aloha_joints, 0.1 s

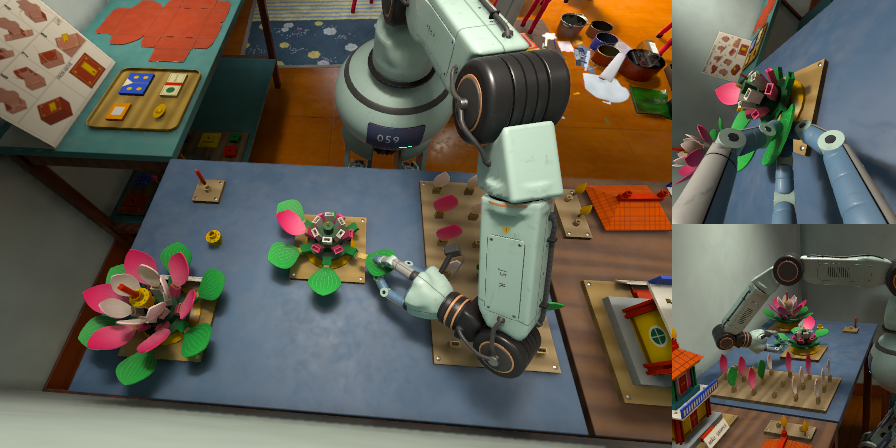R joints -13 71 62 -36 104 -26, 431 -37 64, -61 -72 -34, 16 30 -94, 0, tips 0 -9 147, 6 4 146, -6 5 145. Torso joints 280. Base. Camera 687 -99 652, -50 -5 -86, -7 100 -1
[-0.224, 1.244, 1.075, -0.636, 1.808, -0.457, 0.00, 0.000, -0.009, 0.147, 0.006, 0.004, 0.146, -0.006, 0.005, 0.145, 0.280, 0.000, 0.000, 0.000]

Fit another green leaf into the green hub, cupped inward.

[-0.221, 1.240, 1.080, -0.630, 1.801, -0.447, 0.00, 0.000, 0.001, 0.141, -0.001, -0.005, 0.140, 0.002, -0.001, 0.140, 0.280, 0.000, 0.000, 0.000]
